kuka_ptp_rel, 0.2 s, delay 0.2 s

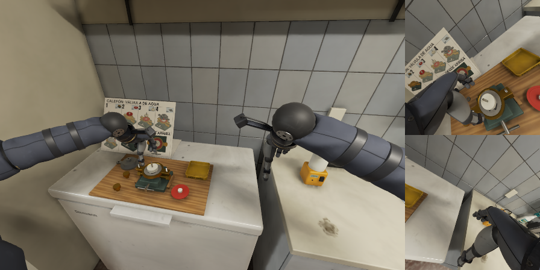R joints 92 17 -75 97 -123 97 -106, 561 5 222, 0 0 -100, 100 0 0, 96, tips 15 -12 123, 21 106 124, 4 106 125, -13 107 122, -28 104 102. L joints 110 85 -108 110 68 -63 44, 514 447 145, 1 0 -100, -97 -23 0, 72, tips 15 -3 125, 24 -90 125, 6 -90 125, -10 -40 66, -21 -40 59. Torso joints 669. Base. Camera 132 36 554, 78 35 -52, 40 -92 0

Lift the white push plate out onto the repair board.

R: PTP_REL {A1 -0.01, A2 0.06, A3 0.01, A4 0.05, A5 0.01, A6 -0.01, A7 -0.01}
L: PTP_REL {A1 -0.03, A2 -0.07, A3 0.00, A4 0.21, A5 -0.14, A6 -0.09, A7 0.29}
L: GRIP(72.5)
